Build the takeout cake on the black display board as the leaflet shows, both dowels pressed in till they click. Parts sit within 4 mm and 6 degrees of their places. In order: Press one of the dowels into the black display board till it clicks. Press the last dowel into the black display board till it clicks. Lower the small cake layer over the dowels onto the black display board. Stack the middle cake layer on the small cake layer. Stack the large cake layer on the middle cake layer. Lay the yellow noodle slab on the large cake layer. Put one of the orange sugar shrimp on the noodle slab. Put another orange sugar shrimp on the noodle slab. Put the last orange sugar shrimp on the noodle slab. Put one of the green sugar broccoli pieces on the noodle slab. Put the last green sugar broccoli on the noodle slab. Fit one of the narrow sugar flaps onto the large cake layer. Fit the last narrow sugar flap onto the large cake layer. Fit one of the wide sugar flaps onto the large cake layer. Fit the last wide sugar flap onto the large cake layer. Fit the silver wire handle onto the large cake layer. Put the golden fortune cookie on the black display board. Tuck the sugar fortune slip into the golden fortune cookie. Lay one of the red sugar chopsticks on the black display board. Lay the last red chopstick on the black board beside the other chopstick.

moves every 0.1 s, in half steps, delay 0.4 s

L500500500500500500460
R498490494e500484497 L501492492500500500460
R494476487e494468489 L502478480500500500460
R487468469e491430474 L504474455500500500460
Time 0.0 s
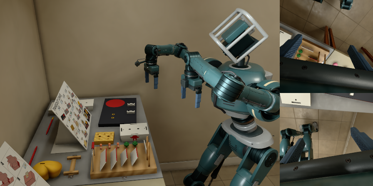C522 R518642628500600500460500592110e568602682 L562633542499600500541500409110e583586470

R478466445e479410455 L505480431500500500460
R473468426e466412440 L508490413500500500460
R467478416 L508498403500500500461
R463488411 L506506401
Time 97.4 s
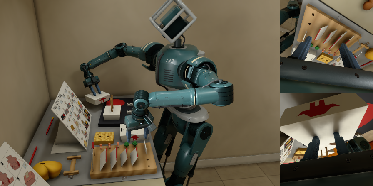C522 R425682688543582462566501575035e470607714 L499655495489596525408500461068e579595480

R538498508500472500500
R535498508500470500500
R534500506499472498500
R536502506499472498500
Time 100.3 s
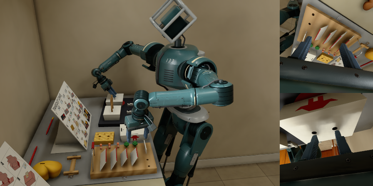C522 R455686694557582501499500600041e482606723 L499655495489596525408500461068e579595480

R486446426532552507500 L399510513478506492500
R486460426535558508500 L408518514479506494500
R485472435536558509500 L421526511483504496500
R486476436535560510500 L444526508489502496500
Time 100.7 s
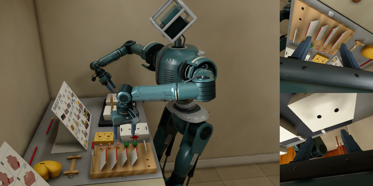C522 R453671688555584501512491599066e485605725 L482652498494599515407500463068e563591481

R487480438532562510500 L467522504493502498500
R489482439532562510500 L484512500
R487484441532562510500
R485484437529564510500
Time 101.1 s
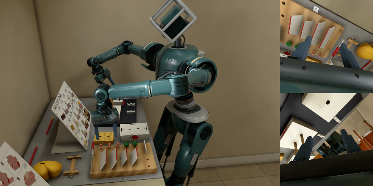C522 R450663672549587502553469579066e479604721 L463656501500600502406501467068e539590491

R486486436527564511500e466488471 Le502502499
R487488438527564511500e466484468 Le503494500
R486488439526564510500
R486488439523564509500 L500500500
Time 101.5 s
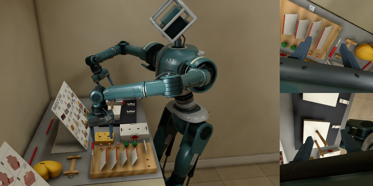C522 R447659659542591501584460537066e472604716 L460659501501600500405501468068e534592494

R486490436522566511500
R486492436522566511500
R485492437522566511500
R485492437520566509500
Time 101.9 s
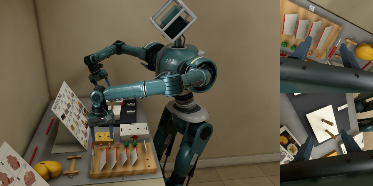C522 R444656645536593501592465486066e465601709 L461658501501600500405500468068e534591494

R486492436519566510500e473480455
R486492436517566512500
R485494437516568510500
R485496437513568510500
